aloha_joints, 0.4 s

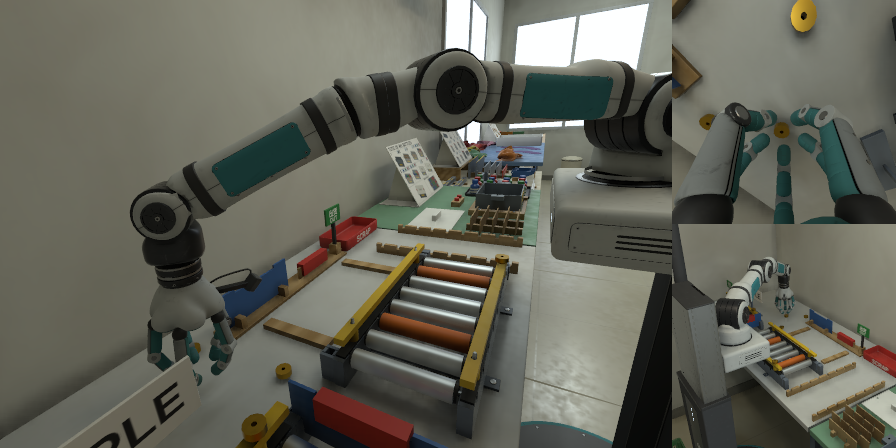R joints -42 75 38 0 66 -51, 618 499 64, 2 2 -100, -4 100 2, 37, tips 0 -27 146, 25 -8 147, 16 22 147, -15 21 146, -26 -8 146. Torso joints 717. Base. Camera 192 740 421, 51 -80 -31, -85 -51 -8
[-0.729, 1.305, 0.663, -0.001, 1.144, -0.883, 0.24, 0.000, -0.027, 0.146, 0.025, -0.008, 0.147, 0.016, 0.022, 0.147, -0.015, 0.021, 0.146, -0.026, -0.008, 0.146, 0.717, 0.000, 0.000, 0.000]

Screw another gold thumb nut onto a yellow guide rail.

[-0.735, 1.357, 0.562, -0.001, 1.155, -1.523, 0.24, 0.000, -0.027, 0.146, 0.025, -0.008, 0.147, 0.015, 0.021, 0.146, -0.016, 0.021, 0.146, -0.025, -0.008, 0.146, 0.717, 0.000, 0.000, 0.000]
